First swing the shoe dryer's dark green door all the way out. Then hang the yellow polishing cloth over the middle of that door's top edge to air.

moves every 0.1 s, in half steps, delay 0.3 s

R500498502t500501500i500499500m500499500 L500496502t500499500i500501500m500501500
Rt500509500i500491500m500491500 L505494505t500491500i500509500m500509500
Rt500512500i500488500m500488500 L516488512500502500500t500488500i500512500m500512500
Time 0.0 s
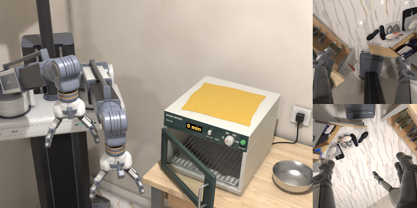C529 R437676514500600501597500525126t500425646i512574647m488574647e423625531 L472706490499600501403500475127t500575645i512426647m488426647e466649514

Rt500511500i500489500m500489500 L534478524500506500500t500489500i500511500m500511500
Rt500508499i500490499m500490499 L555468537500508500500t500491500i500511500m500511500
Rt500507500i500489500m500489500 L572460547500510500500t500493500i500511500m500511500
Rt500506500i500489500m500489500 L581454553498512500500t500494500i500511500m500511500
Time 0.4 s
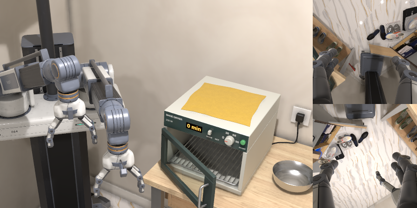C529 R437676514500600501597500525109t500436646i512562647m488562647e423625531 L476704492499600501403500477110t500564646i512437647m488437647e470648516

Rt500506500i500488500m500488500 L584454555498512498500t500494500i500511500m500511500
Rt500507500i500490500m500490500 L585458560500512498500t500494500i500504500m500504500
R505498505t500508500i500496500m500496500 L584464566502514498500t500493500i500504500m500504500
R516502510500498500500t500508500i500497500m500497500 L583468570500514500500t500492500i500503500m500503500
